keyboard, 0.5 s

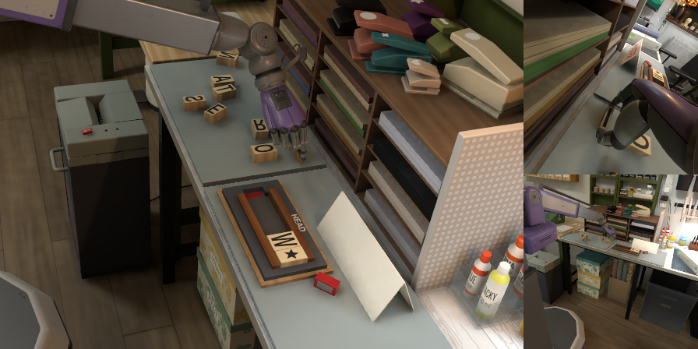R 144 824 1162, 24 97 9, 35 1 -94, 27, tips 15 15 122, 16 78 123, 6 36 86, -9 31 78, -18 32 69. Base. Camera 1613, 5 61 79, 100 -8 0

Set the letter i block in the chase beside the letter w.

> a3 r37 s19 k1 q8 x18 thumb 0 4 0 index 0 -4 -1 middle 0 -2 -5 ring 0 -1 -4 little 1 -1 -5
